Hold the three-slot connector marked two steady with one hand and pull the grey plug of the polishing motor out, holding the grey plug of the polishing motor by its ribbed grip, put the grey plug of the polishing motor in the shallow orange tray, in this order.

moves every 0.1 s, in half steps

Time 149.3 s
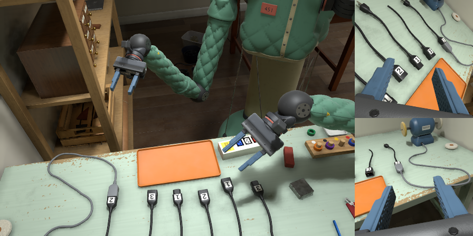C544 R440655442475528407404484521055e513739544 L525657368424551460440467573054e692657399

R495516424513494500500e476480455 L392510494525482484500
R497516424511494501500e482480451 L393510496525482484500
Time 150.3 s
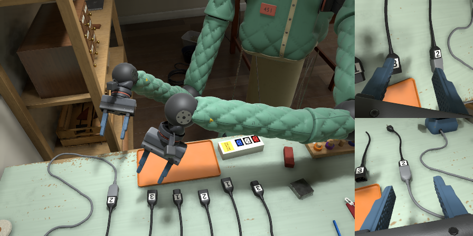C544 R437667400484546413402480507055e502727523 L468667363456584467411465530054e618649398

R502528427510494499500e486472458 L403526495516476485500
R502532427511494501500 L403530495516476485500
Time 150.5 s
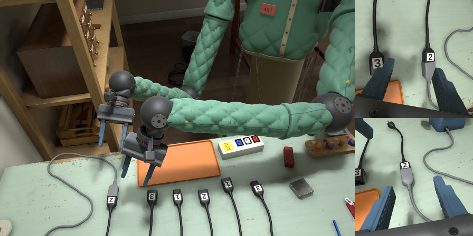C544 R437671392487550414402480504055e501725519 L457670363464588469407469520054e603645403

R503536430511494501500e461472480 L409538495516476485500
R501538439510494499500e450472492 L416540497514476485500
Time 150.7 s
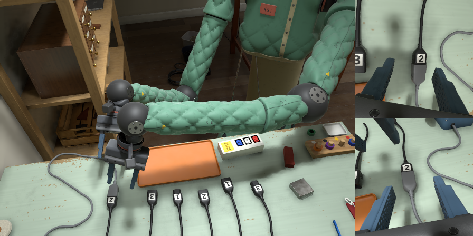C544 R437675384488553416402480501055e497722516 L447675362472592473404473510054e587641410

R501536454508494500500 L434544501511478488500
R504530463506496500500 L455540503506482492500
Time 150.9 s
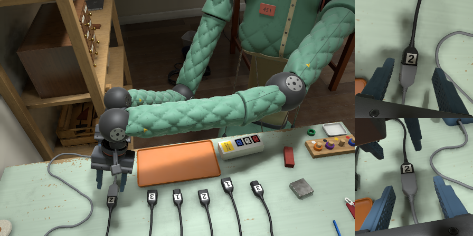C544 R437680380490556418402480498055e493720516 L440680363478594475403478501054e574637419

R505522476504496501500 L479534500504488493500
R506512486 L493520498
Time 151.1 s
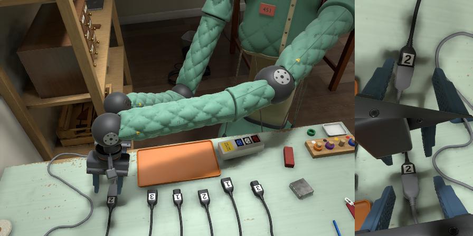C544 R437682377491557418402480497055e493719515 L437683362482595476402480497054e566635425

L501506502500496500500
R502498501 L506500500
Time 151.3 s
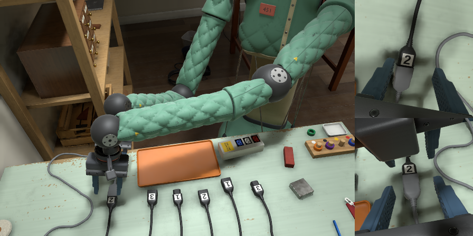C544 R437683377491557418402480497055e493719515 L437684362482595475402480496054e565635427

hold
R501496502
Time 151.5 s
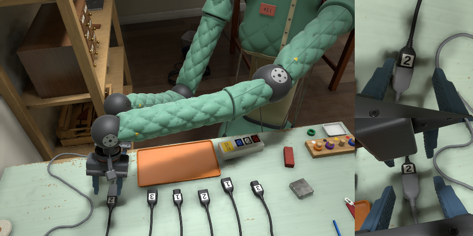C544 R437683377491557418402480497055e493719515 L437684362482595475402480496054e565635427

L503494503
L505494503
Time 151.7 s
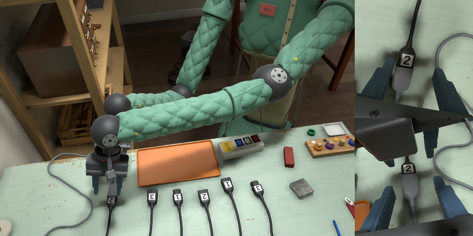C544 R437683377491557418402480497055e493719515 L437684362481595475402480496054e565635427

R504492501
L507496502
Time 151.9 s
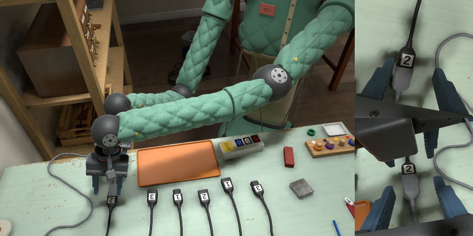C544 R437682377491557418402480497055e493719515 L437684362482595475402480496054e565635427

R504494501
hold
hold
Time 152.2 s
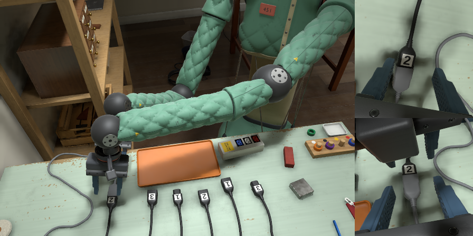C544 R437682377491557418402480497055e493719515 L437684362481595475402480496054e565635427

R503504495501500498490 L507508502499502498490
R504514491501500496500 L508522500501502496500
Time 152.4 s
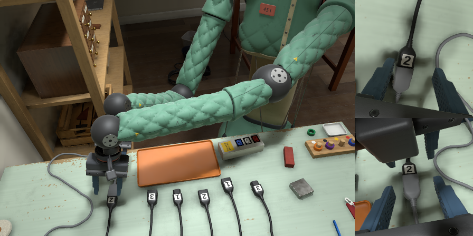C544 R437683377492557419402481497055e493719515 L437685362482595475402480497051e564635427

R504522486500500494500 L508532500500500494500
R504528486500500494500e513498486 L509534504500500494500
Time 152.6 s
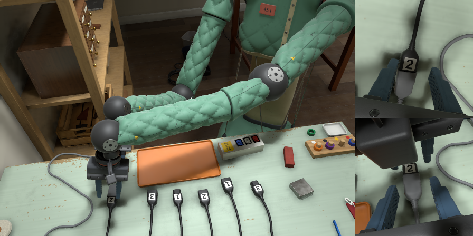C544 R437685375493558419402483496045e494719514 L437689362484596475402483497044e562635429

R504528486501500496500e514498485 L509534504
R505530488501502496500 L509528504
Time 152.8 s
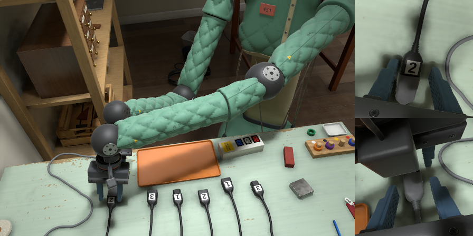C544 R438689374494558419401485496045e496719513 L438693361486596475401485497044e560636431

R502526491 L508518506
R503522495 L508510506500500500460
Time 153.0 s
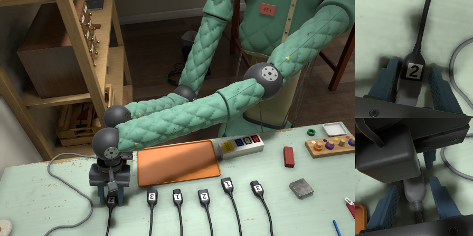C544 R438692372494558419401486497045e496720513 L438696361486596475401485497044e560637432

R501514498 L508502506500500500460
R502508499 L510496507500500500460
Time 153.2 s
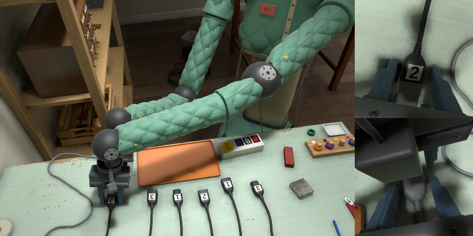C544 R438694372494558419401486497045e497720514 L437697361486596476401485497036e559636433

R502502499 L512494505500500500464
hold
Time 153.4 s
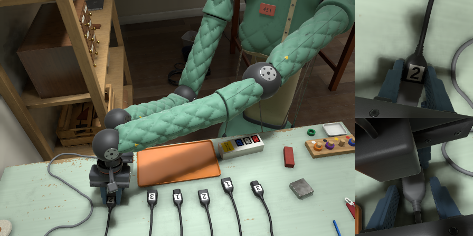C544 R438695372494558419401486497045e497720514 L438697361486596476401485497030e559637433

hold
R502496501500500500460 L510494507
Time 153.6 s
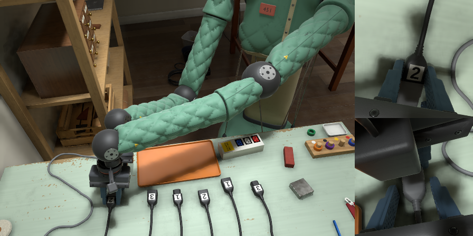C544 R438695372494558419401486497045e497720514 L438697361486596476401485497030e559636433

R502496501500500500460
R502496501500500500460
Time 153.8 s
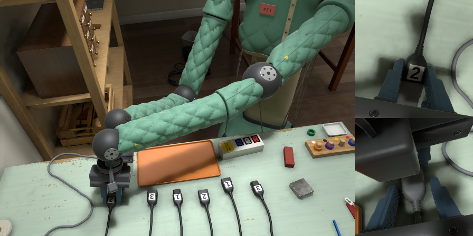C544 R438695372494558419401487497039e497720514 L438697361486596476401485497030e559637433

R502496501501500502461
hold
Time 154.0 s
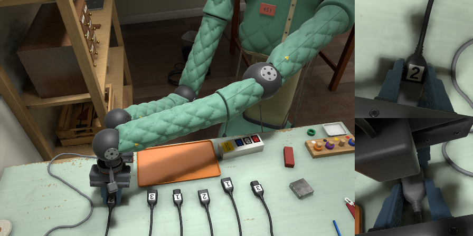C544 R438695372494558419401486497031e497720514 L438696361486596476401485497029e559637433

hold
hold
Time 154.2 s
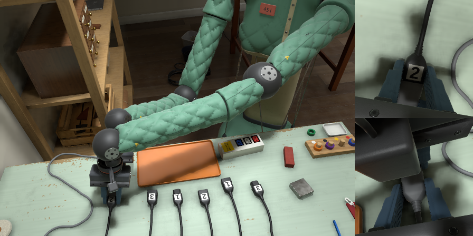C544 R438695372494558419401486497031e497720514 L438696361486596476401485497029e559637433

hold
R502498506 L507496504
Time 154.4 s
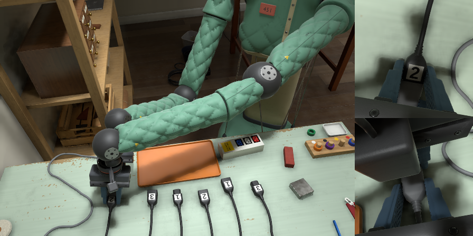C544 R438695372494558419401486497031e497720514 L438696361486596476401485497029e559637433

R501498510
R503496516 L509494502
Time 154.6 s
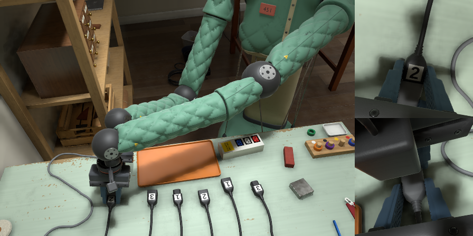C544 R437695372494558419401486498031e497720514 L438696362486596476401485497029e559636434

R502496522502498499500 L512494499
R504498528
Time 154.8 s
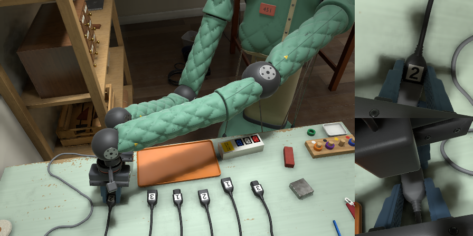C544 R437695373494557418401486497030e497721515 L437696363486596477401486497029e559636433

R503498532e499506511 L512494492
R502496537
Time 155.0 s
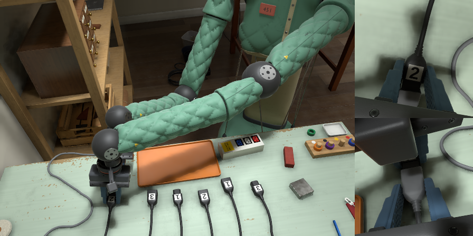C544 R438695376495558419401487497030e497722517 L438696361486596476401485497029e559636433

R500494535
R500488527
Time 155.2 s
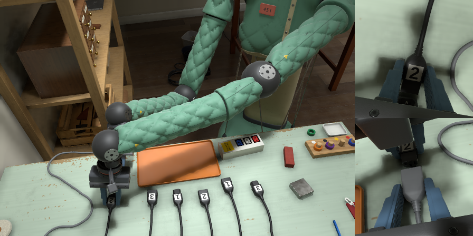C544 R437695380495559419401486497030e497723519 L438696361486596476401485497029e558636434

R502480522
R503468518
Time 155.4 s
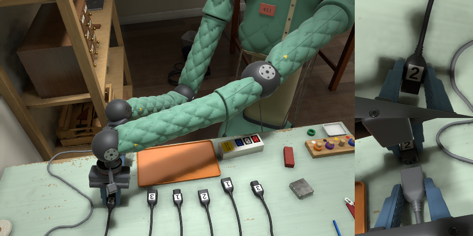C544 R437693382495559419401486497030e496723520 L438696361486596476401485497029e558636434

R503464512
R502472506 L510494507
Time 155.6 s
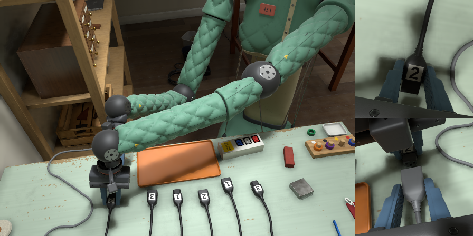C544 R437689383495559419401486497030e495723520 L438696361486596476401485497029e559636433

hold
hold
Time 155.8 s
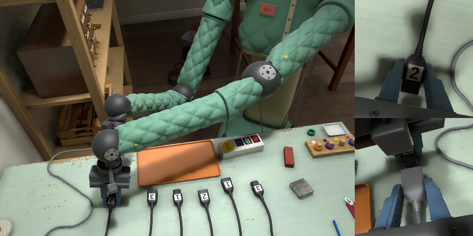C544 R437689383495559419401487497030e494722520 L438696361486596476401485497029e559636433

hold
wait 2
R516484506500496500500e504496491 L510494507501500502517
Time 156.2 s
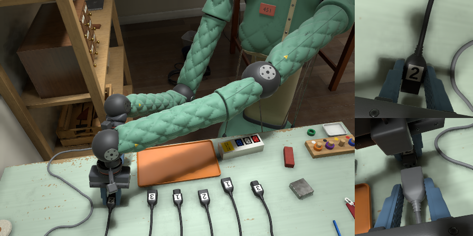C544 R437689383495559419401487497030e494722520 L438696361486596476401485497029e559636433

R534474509501492498500e505496490
R554472515503486495500e505498494
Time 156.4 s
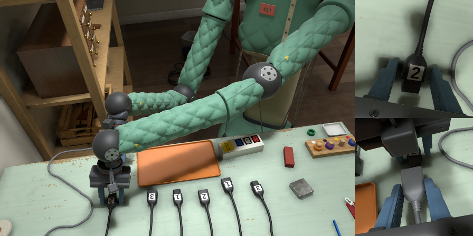C544 R440687384497559419401487494030e495722519 L438696361486596476401485497046e560637433

R571474521502482493500e508504498 L510490505500500500508
R584482525502480491500e516510504 L511478509
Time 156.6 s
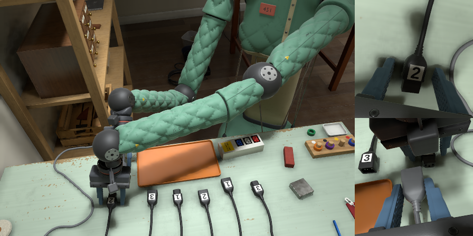C544 R447684386504560420401490488030e496723520 L438696361486596476401485497054e559636433

R595488526501476489500e521514506 L514464511498500501500
R595500526501476489500e524516512 L515448508496502501500
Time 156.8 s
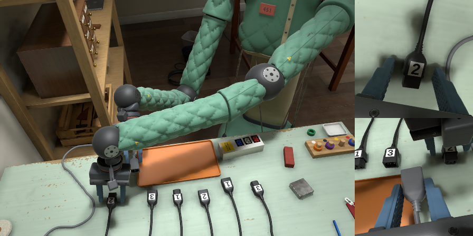C544 R457683389512560421402493480030e499725521 L439693362486596475401485497054e562637430

R593514527502478491500e530520516 L514438504494506502500
R578526523502480491500e528520519 L512438499485510500500
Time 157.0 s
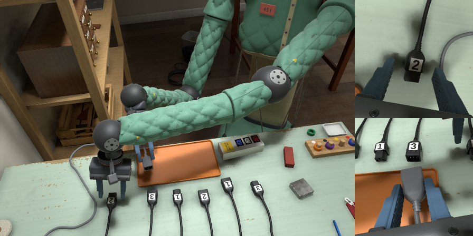C544 R466685391521559422404496472030e502728523 L440687362485595473401484499054e566636426

R559532518500484494500e524520518 L512448492475516499500
R537534512e519516515 L509452489470518498500
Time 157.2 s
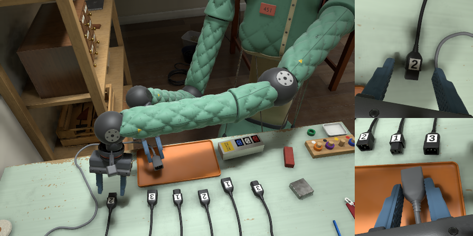C544 R473688393527559424406499466030e505730526 L441682361484593466401485506054e569636423

R521532506e517512514 L512452484472518498500
R511522503 L512450484472516498500
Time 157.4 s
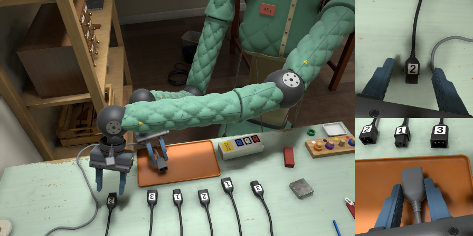C544 R475692394528559424406499465030e507732528 L441677359482589457402487514054e573635419

R505512503 L513452482472516496500
R502504501 L512454478469516494500
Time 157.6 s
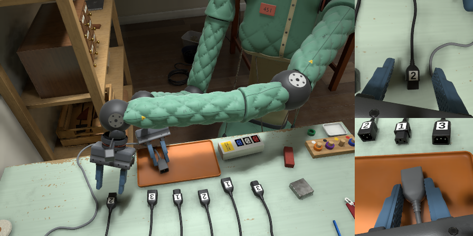C544 R475694394528559424406499465030e508732529 L443672357481584449403490521054e576633416

R502500501 L512456476471516494500
L512464478476512495500
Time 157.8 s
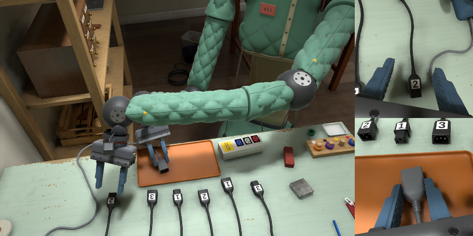C544 R475694394528559424406499465030e508732529 L443668355480578441404495527054e579631414

L510474483484508496500
L504486493491506498500
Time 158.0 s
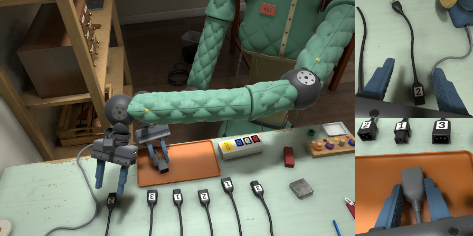C544 R475694394527558424406499465030e508732529 L444665352479575437405499531054e580630413

hold
L504496501
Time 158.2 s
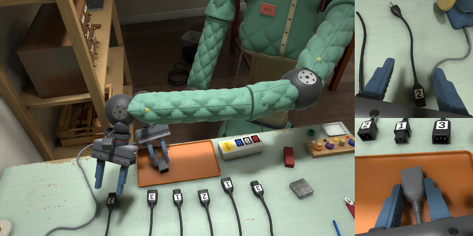C544 R475694394528558424406499465030e508732529 L444665352478574436405499532054e580630413

hold
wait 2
L505494503e484496509
